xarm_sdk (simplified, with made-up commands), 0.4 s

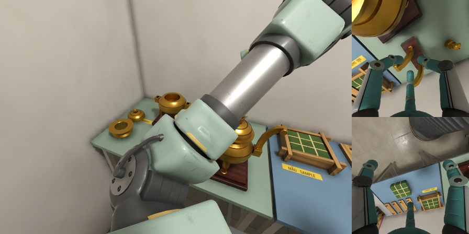R 452 -33 287, 0 0 -100, 0 100 0, 142, tips 0 -82 147, 71 41 147, -71 41 147. L 442 495 146, 0 0 -100, -76 65 0, 36, tips 0 26 147, 23 -13 147, -22 -13 147. Base. Head 74 37. Camera 50 85 519, 22 77 -60, 96 -28 0
right.set_servo_cartesian([451.6, -33.0, 287.4, -180.0, -0.1, 179.8])
right.set_gripper_position(850)
right.move_thumb(0.0, -81.8, 146.7)
right.move_index(70.7, 40.8, 146.7)
right.move_middle(-70.7, 40.8, 146.7)
left.set_servo_cartesian([441.8, 494.5, 145.8, -179.7, -0.1, -130.7])
left.set_gripper_position(215)
left.move_thumb(0.0, 26.1, 146.8)
left.move_index(22.5, -12.9, 146.8)
left.move_middle(-22.3, -13.1, 146.9)
base.move(0.0, 0.0, 0.0)
head.move(73.6, 36.8)

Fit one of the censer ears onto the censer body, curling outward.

right.set_servo_cartesian([451.8, -32.6, 287.3, -180.0, -0.1, 179.8])
left.set_servo_cartesian([439.2, 492.2, 78.8, -179.2, -2.2, -150.1])
left.set_gripper_position(216)
left.move_thumb(0.0, 25.7, 147.1)
left.move_index(22.5, -13.3, 147.0)
left.move_middle(-22.7, -13.3, 147.1)
base.move(-0.1, 0.0, 0.0)
